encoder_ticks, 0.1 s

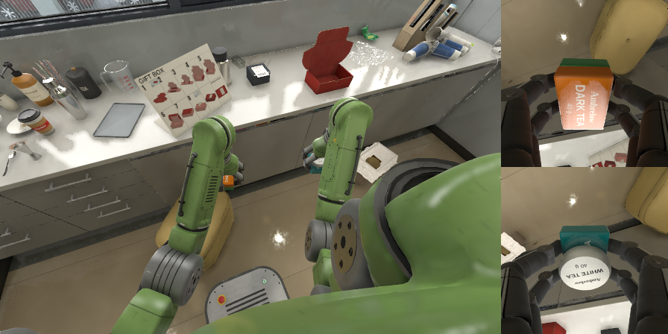R joints 33 -30 78 79 108 164 2, 396 -394 172, 15 -5 -99, 31 95 0, 45, tips 18 -30 146, 18 31 146, -18 31 146, -18 -30 145. L joints -37 -7 67 66 107 160 34, 445 -69 176, 15 -5 -99, 36 93 1, 45, tips 18 30 146, 18 -31 146, -18 -31 146, -18 30 146. Torso joints 711. Base. Head -20 56. Camera 99 -31 746, 52 -19 -83, -34 -94 0
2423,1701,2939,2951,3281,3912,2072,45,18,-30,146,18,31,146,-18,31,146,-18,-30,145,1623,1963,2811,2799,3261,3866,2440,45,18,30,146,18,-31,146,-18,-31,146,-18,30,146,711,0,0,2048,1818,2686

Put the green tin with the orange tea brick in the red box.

2421,1698,2942,2953,3279,3913,2073,30,18,4,132,18,-19,119,-18,-17,120,-18,17,122,1624,1961,2813,2801,3261,3866,2438,30,18,-3,132,18,18,121,-18,19,119,-18,-17,122,711,0,-10,2048,1819,2686
